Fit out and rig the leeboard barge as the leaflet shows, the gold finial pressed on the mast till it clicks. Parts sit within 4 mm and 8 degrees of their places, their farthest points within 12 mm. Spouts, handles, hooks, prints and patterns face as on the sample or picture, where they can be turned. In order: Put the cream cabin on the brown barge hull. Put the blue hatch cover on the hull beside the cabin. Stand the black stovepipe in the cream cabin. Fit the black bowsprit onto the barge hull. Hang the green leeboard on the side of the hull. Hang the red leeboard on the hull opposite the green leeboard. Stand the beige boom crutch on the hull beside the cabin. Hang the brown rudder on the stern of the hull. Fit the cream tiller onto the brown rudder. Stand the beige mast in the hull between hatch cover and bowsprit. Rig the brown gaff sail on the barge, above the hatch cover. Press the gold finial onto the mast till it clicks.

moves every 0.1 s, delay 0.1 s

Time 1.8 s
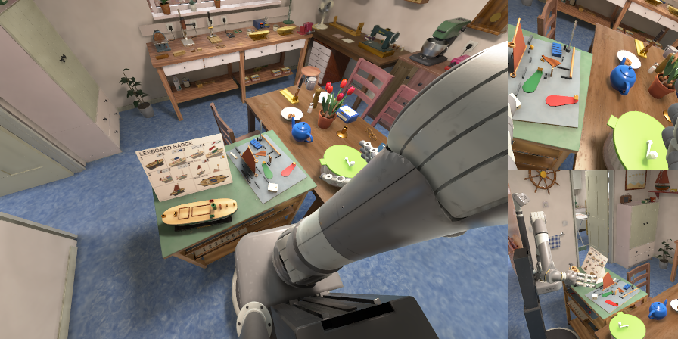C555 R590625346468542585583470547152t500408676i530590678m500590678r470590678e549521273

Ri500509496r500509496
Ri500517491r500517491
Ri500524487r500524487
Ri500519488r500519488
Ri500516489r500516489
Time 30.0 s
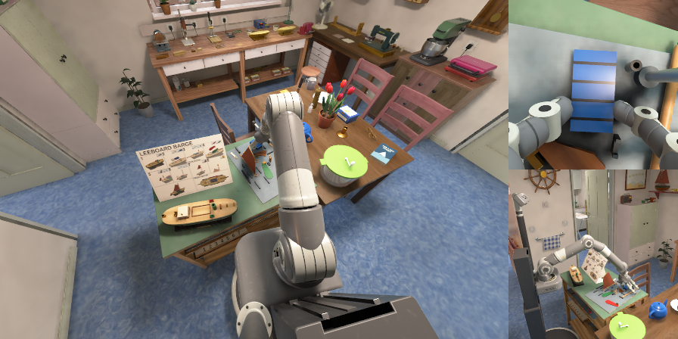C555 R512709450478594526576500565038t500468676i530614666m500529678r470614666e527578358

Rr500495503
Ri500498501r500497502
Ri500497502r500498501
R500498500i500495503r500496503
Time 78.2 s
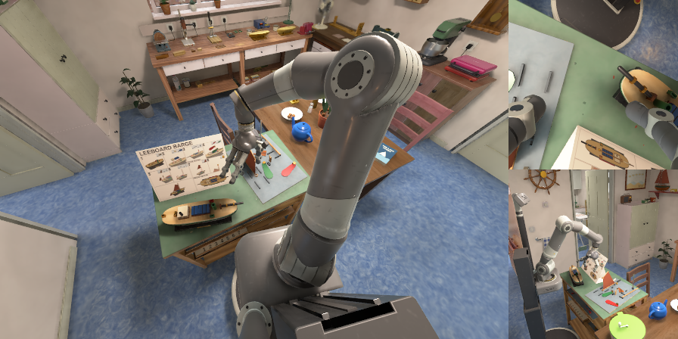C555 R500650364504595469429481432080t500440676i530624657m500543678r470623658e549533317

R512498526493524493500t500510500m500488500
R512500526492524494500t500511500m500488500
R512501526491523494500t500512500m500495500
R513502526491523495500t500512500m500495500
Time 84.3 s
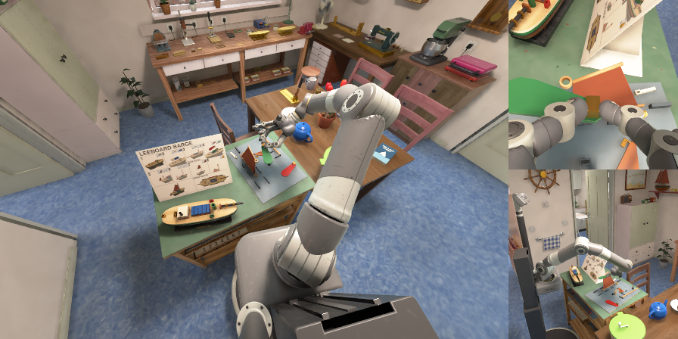C555 R520660406428565475461493592010t500482675i530607671m500515678r470598675e576565342

R486489466502514489500
R486493464502515489500
R485495463502515489500
R484497461502516488500
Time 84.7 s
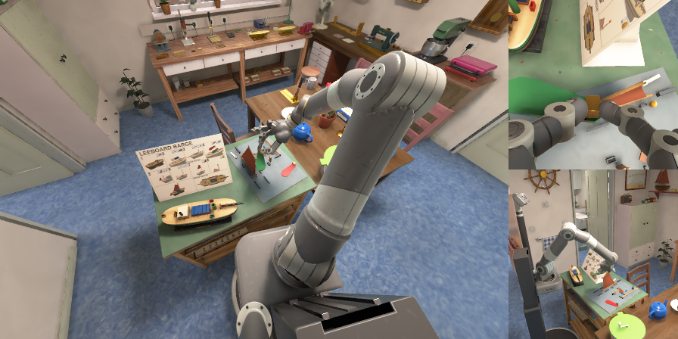C555 R514655391436577493483494598010t500482675i530607671m500515678r470598675e567541323

R482499460501516487500
R480499459500517486500
R479499459500518486500
R481499463500517487500
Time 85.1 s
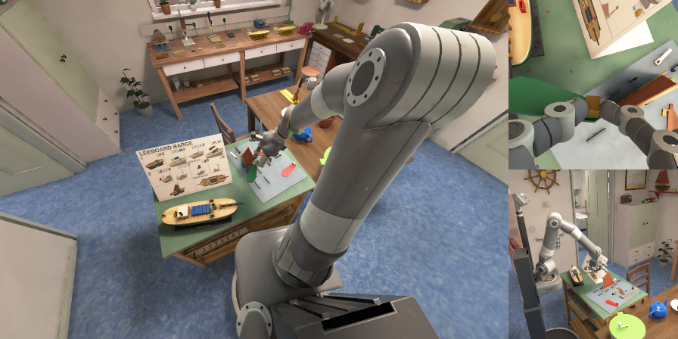C555 R506655374454588509508494599010t500482675i530607671m500515678r470598675e549526300

R483499469498514489500
R484499474497513490500
R484500476497512490500
R483500475497512491500
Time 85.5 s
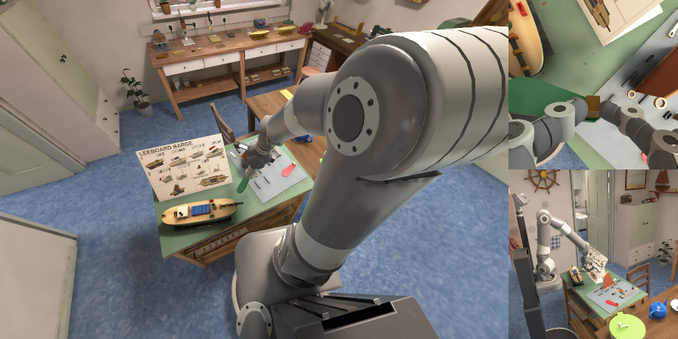C555 R499655360472595516529492595010t500482675i530607671m500515678r470598675e536521281

R483499476496513491500
R484499478496513491500
R483500478496513491500
R481501476495514491500
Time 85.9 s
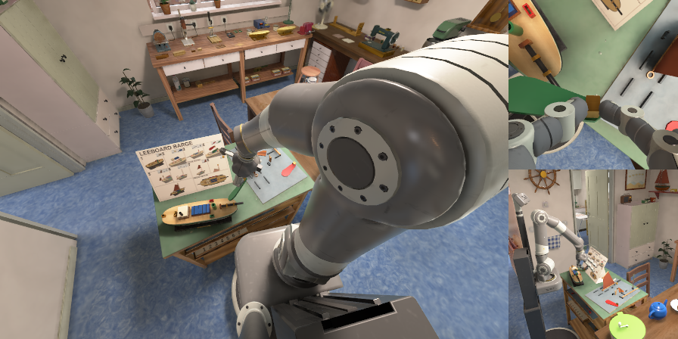C555 R492655350489598515546492589010t500482675i530607671m500515678r470598675e532521273

R480502476494515490500
R479503476493516490500
R478505476493516490500
R475508476492517490500
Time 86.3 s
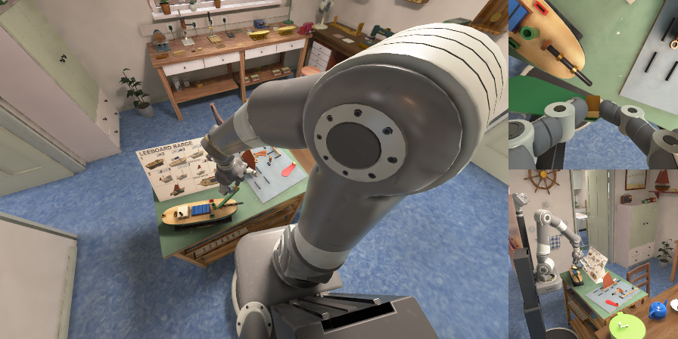C555 R483656339507600507564491576010t500482675i530607671m500515678r470598675e531521279

R473511477491518489500
R472515479491518490500e484522566
R472520481490518491500e478527561
R473522483490518492500e473530553
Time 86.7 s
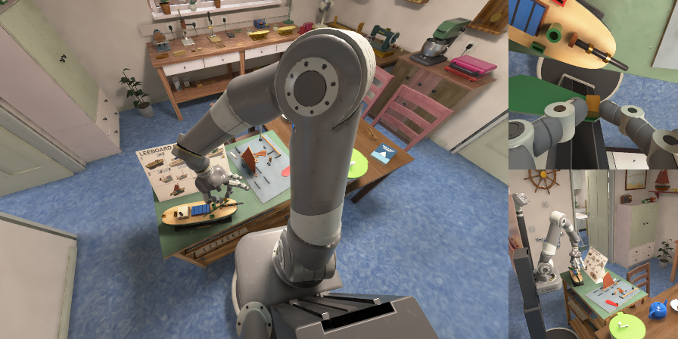C555 R472661328522597490580488558010t500482675i530607671m500515678r470598675e527528305

R471526485489518493500e466532544
R467532486487519493500e459536537
R470534489488518494500e463538533
R477531493491515495500
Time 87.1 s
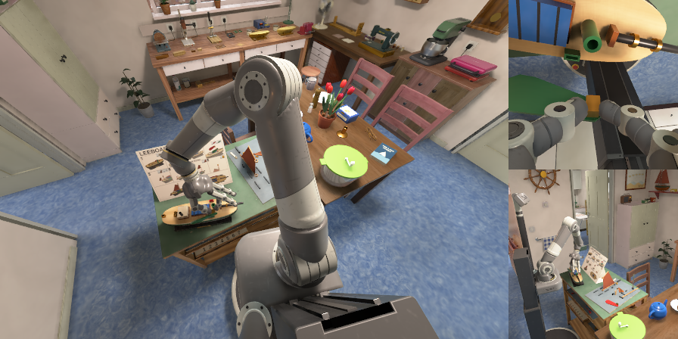C555 R458674321528590465592485536010t500482675i530607671m500515678r470598675e512542326

R489525499494510498500
R499520506
R503513508500501501500
R503506504
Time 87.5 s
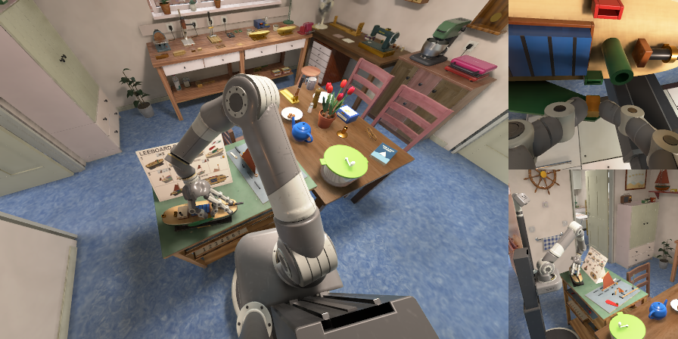C555 R454684321527585455595483525010t500482675i530607671m500515678r470598675e504555336

hold
R500499500
hold
hold
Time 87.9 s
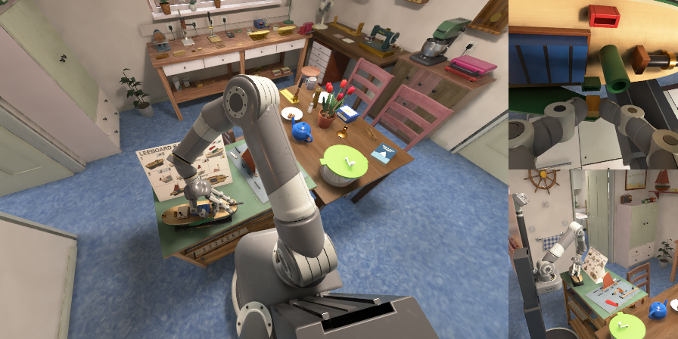C555 R454685322526586456595484525010t500482675i530607671m500515678r470598675e504555337

R500503501498501499500
R499505502497502498500
R499504502497502498500
hold
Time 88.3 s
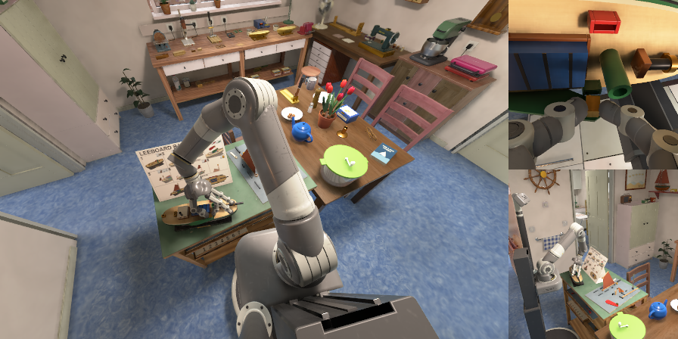C555 R454687322527584453596482524010t500482675i530607671m500515678r470598675e503558338

hold
hold
hold
hold
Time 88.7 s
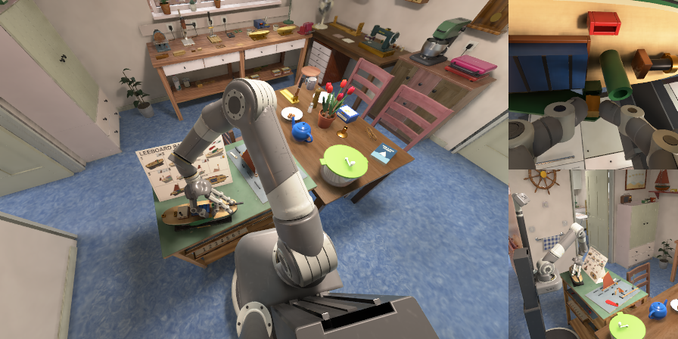C555 R454687323527583452596482524010t500482675i530607671m500515678r470598675e503558339

R501500499
R501501499
hold
R500502500
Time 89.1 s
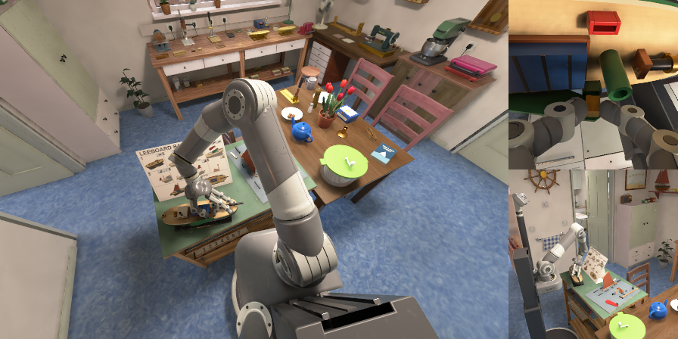C555 R454687322527583452596482524010t500482675i530607671m500515678r470598675e503558339

R500502500
R500502500
R501502500
R501502500
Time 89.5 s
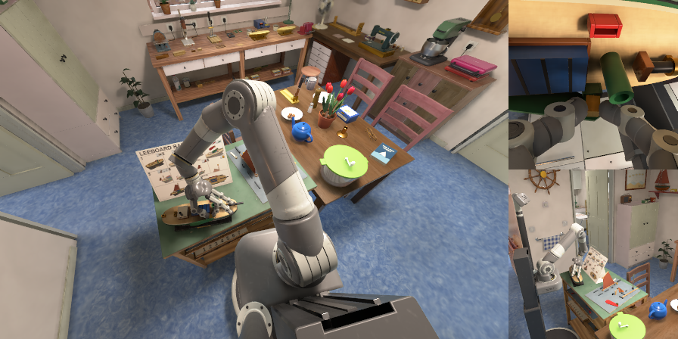C555 R454688322527583452596482524010t500482675i530607671m500515677r470598675e502559339

R500502500
R500504500
R500505500
R501504500
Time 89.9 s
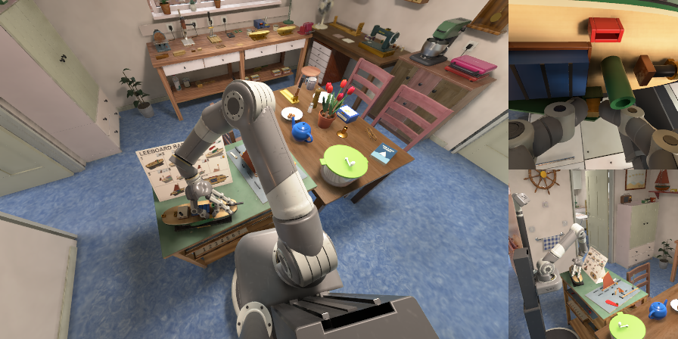C555 R454689322527583452596482523010t500483675i530607671m500515677r470598675e502560340

hold
hold
R500500500
hold
hold
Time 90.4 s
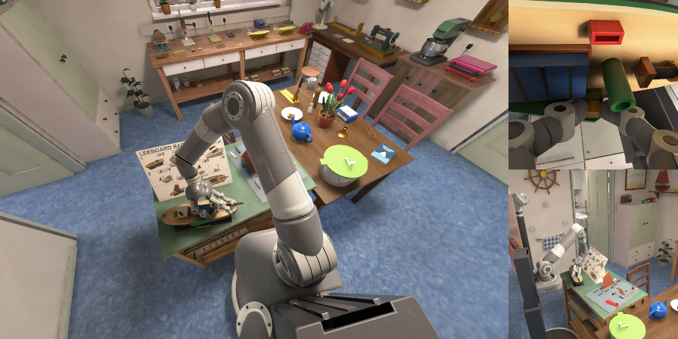C555 R454689323527583452596482523010t500483675i530607671m500515677r470598675e502560340

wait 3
R500500499t500505498m500490496
Rt500501500m500499500
Rt500499500m500501500
Rt500497500m500502500
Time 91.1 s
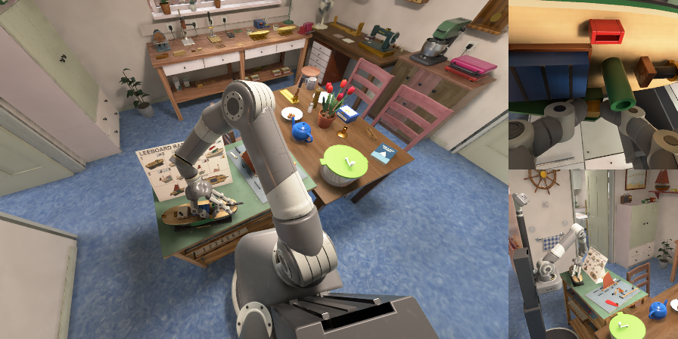C555 R454689322527583452596482524011t500482675i530607671m500517678r470598675e502560340

Rt500496500m500503500
Rt500494500i500504497m500504500r500506497
Rt500493501i500510493m500504500r500514491
Rt500493501r500519488
Rt500493501i500510492r500517488
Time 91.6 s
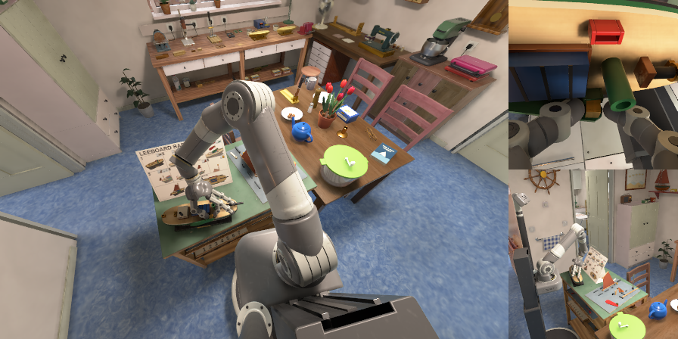C555 R454689322527583452596482523020t500478675i530612667m500521678r470606671e502560339

Rt500494501i500507494m500501500r500513490
Rt500495501
Rt500496501i500504497
Ri500505496r500505496
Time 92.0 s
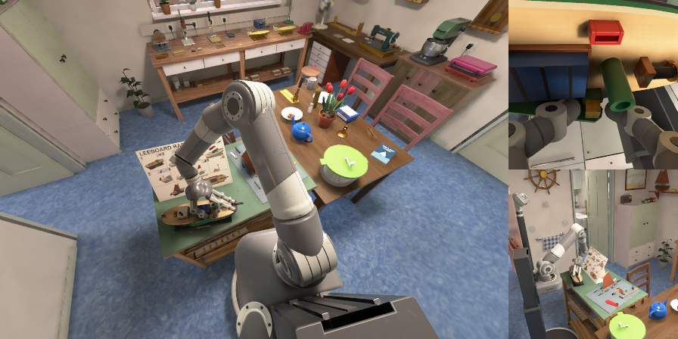C555 R454689322527583452596482523025t500474675i530617664m500522678r470618662e502560339

Ri500505496
Rt500497501i500505496r500505496
R500498499i500504496r500503497
R501492499t500498502
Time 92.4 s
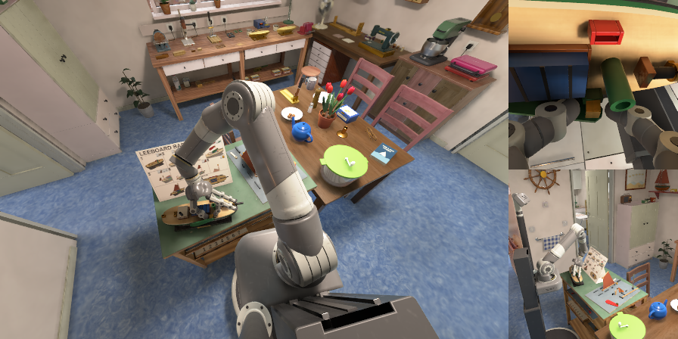C555 R454689322527583452596482523025t500474675i530622660m500522678r470623658e502560339

R499488499i500504497r500502498
R494489498t500500501i500503497r500504496
R490493497500499500500t500501500i500504496
R488497497t500502499i500502498
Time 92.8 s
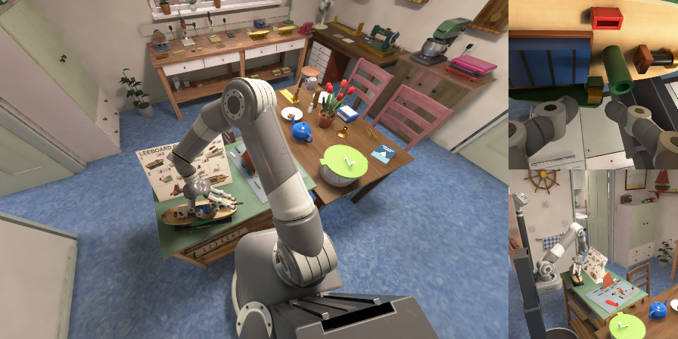C555 R453685322527584452596482523027t500472677i530623658m500522678r470622660e502558338

R490500497t500503499i500501499
R495501498
hold
hold
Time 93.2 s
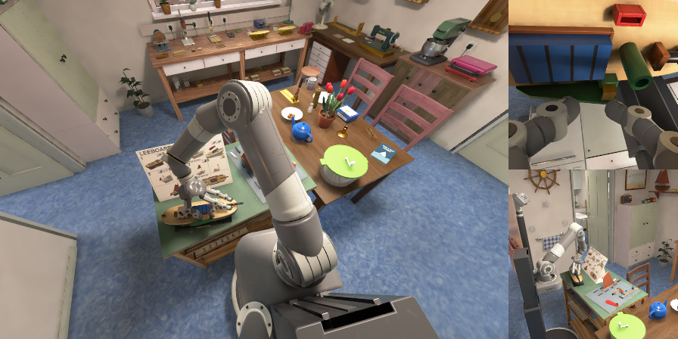C555 R449685321528584453595482524025t500475676i530625657m500522678r470622659e500558337

hold
R500502501
R500503501
R500504500
R500505500
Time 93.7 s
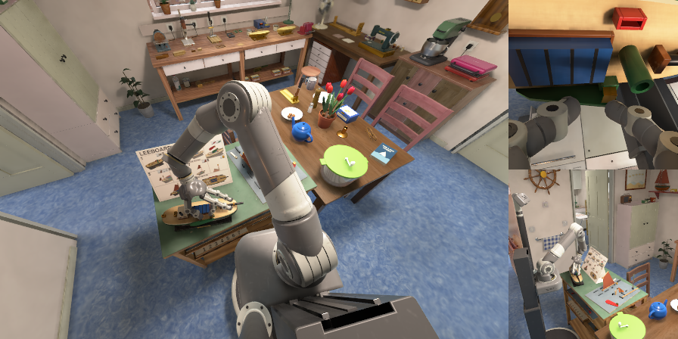C555 R449686321528584452595482524025t500475676i530625657m500522678r470622659e499559338

R500505500
R500504500
R500505500
R500505500
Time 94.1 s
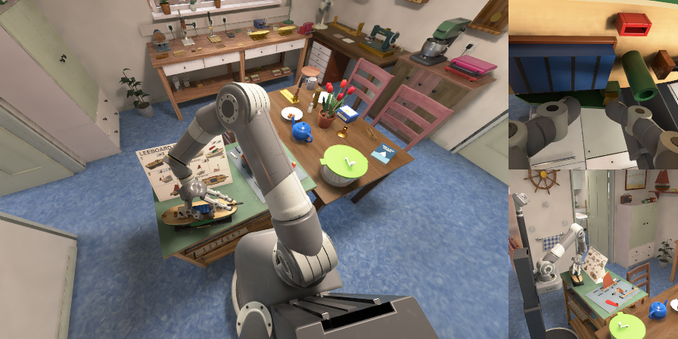C555 R449688321528584452595482524025t500475676i530625657m500523678r470622659e499560338

R500500500
hold
R501500500
hold
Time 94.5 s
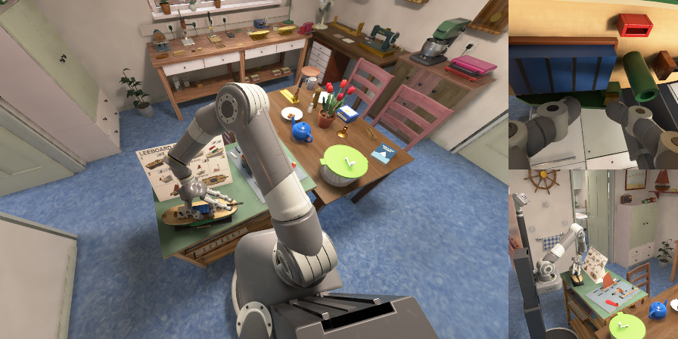C555 R449688321528584453595482524025t500475676i530625657m500523678r470622659e498560338

hold
Rm500500501
R500498500
R502490500
R507481502t500498500m500503500
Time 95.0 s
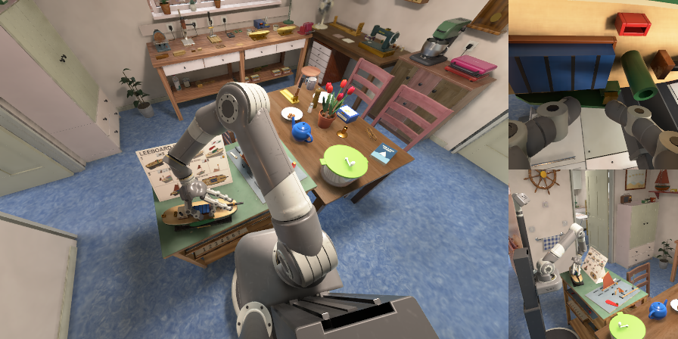C555 R449687321528584452595482524024t500475676i530625657m500523679r470622659e499560338

R522477507499498501500
R538476513498497501500
R549478516498496501500e535478494
R552480517498496501500
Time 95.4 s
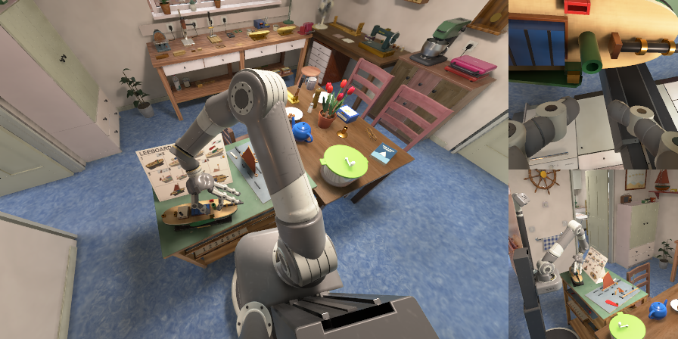C555 R461677325528583452595484527029t500473676i530625657m500525678r470622659e507552335

R553482519497496500500
R553483521497495500500
R553486523497495500500
R552489526497496500500e525493496
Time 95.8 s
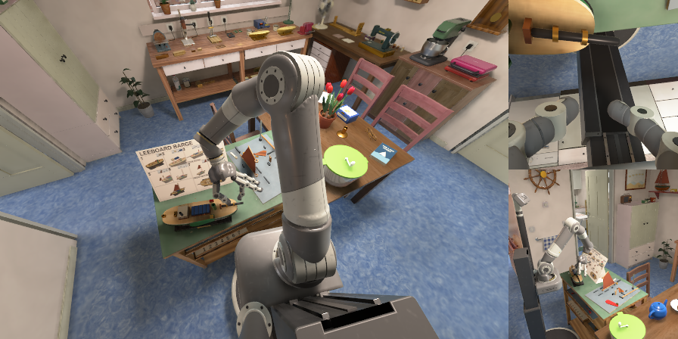C555 R485669334529582451593487534029t500473676i530625657m500525678r470622659e522543330

R551494530498496500500e523498501
R550498533498495500500e519502505
R548499535498495500500e516505508
R547500538498495500500e515508510
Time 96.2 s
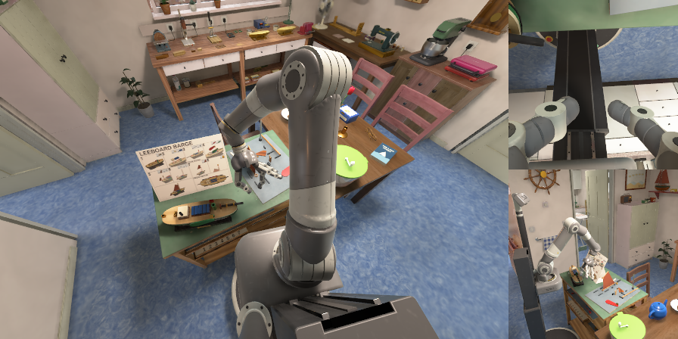C555 R507667347531581451591490540029t500473676i530625657m500525678r470622659e532541329

R546501539498495500500e514511513
R544503539498496499500e513513515
R542507541498496499500
R539513543498496500500
